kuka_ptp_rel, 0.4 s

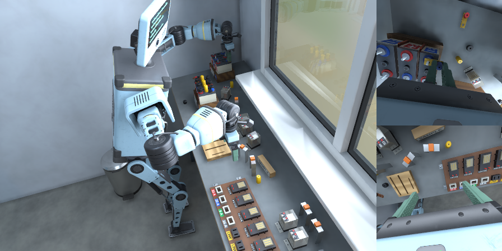R joints 29 105 -7 125 105 -85 32, 333 -436 204, 0 1 -100, 0 -100 -1, 110. L joints 112 43 -93 64 -87 91 -160, 603 375 156, 0 0 -100, -2 -100 0, 14. Torso joints 466. Base. Camera 96 -1275 1113, 7 76 -65, 96 -22 -15

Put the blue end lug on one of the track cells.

R: PTP_REL {A1 0.12, A2 0.01, A3 -0.11, A4 0.01, A5 0.01, A6 0.01, A7 -0.02}
L: PTP_REL {A1 -0.01, A2 0.03, A3 -0.03, A4 0.13, A5 -0.05, A6 -0.02, A7 0.11}
L: GRIP(28.7)
